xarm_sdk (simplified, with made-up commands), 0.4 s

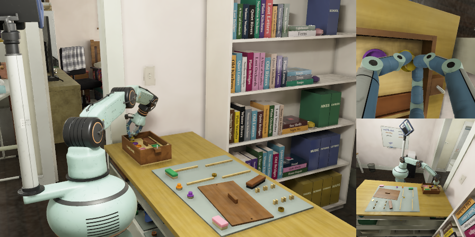R 591 -378 903, 30 38 -87, 92 -35 17, 8, tips 0 -15 146, 5 2 142, -12 10 146. Base. Camera -1361 248 1586, 87 -41 -28, -43 -90 -1
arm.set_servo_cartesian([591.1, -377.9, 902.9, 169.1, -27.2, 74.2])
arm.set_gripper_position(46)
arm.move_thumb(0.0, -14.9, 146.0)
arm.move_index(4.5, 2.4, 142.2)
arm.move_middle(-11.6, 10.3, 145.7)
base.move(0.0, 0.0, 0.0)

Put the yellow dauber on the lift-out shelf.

arm.set_servo_cartesian([591.2, -378.0, 898.5, 169.0, -27.2, 74.2])
arm.set_gripper_position(0)
arm.move_thumb(0.0, -5.7, 141.8)
arm.move_index(3.6, 0.4, 140.2)
arm.move_middle(-5.0, -0.1, 140.6)
